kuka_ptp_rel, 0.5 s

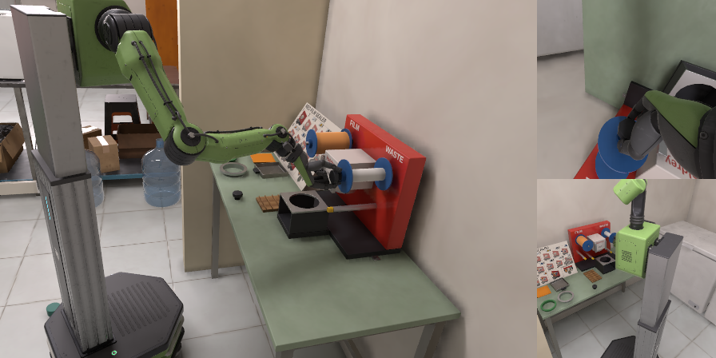R joints 1 45 88 -54 -128, 524 -589 268, 76 -65 4, -4 -10 -99, 13, tips 14 28 123, 17 67 125, 7 45 63, -10 43 56. Torso joints 821. Base. Camera -343 -1271 775, 59 68 -44, 78 -62 8

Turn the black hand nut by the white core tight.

PTP_REL {A1 0.04, A2 -0.04, A3 -0.06, A4 0.02, A5 -0.05}
GRIP(0.0)
SET_thumb({thumb_x -4.8, thumb_y -15.5, thumb_z 7.1})
SET_index({index_x -2.8, index_y 16.5, index_z 8.6})
SET_base({forward 0.0, left 0.0, turn_left 0.05})
